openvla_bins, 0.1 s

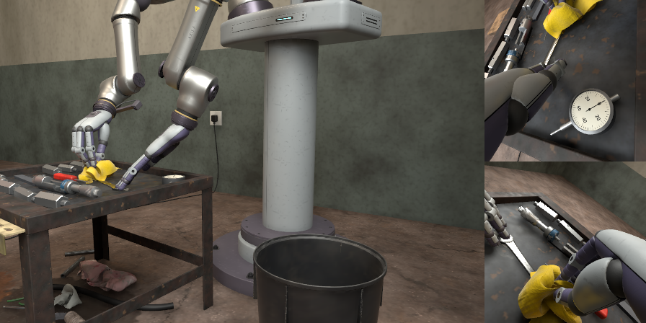R -395 1 1030, 4 100 -2, -35 0 -94, 0, tips 18 45 136, 23 63 140, 5 60 139, -12 52 132. L -174 58 941, 19 97 16, 98 -20 3, 35, tips 61 -114 82, 34 -159 105, 5 -173 107, -22 -160 106. Camera 211, 0 -99 -15

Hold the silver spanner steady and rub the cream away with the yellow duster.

128 128 128 128 128 128 1 128 128 128 128 128 128 128 128 128 128 128 128 125 129 127 127 128 129 79 128 128 128 128 128 128 128 128 128 128 128 128
